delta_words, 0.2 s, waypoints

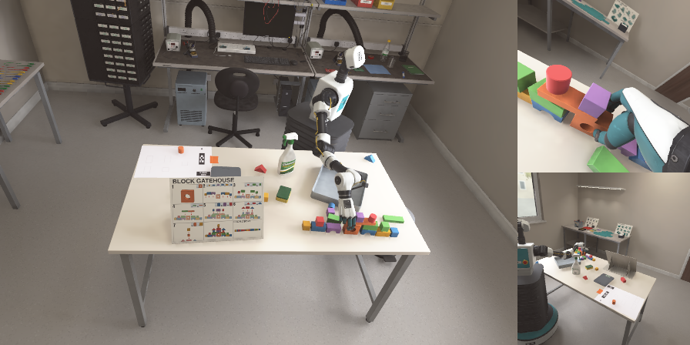R 560 1200 1112, 17 98 -6, 2 -7 -100, 31, tips 15 23 124, 24 69 125, 6 69 125, -10 40 59, -21 39 54. Base. Camera 1256, 6 63 77, 100 -10 0

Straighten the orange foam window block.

R away 3 cw 1 close 15t501510498i500495499m500494498r500501498l500501498 B500500500
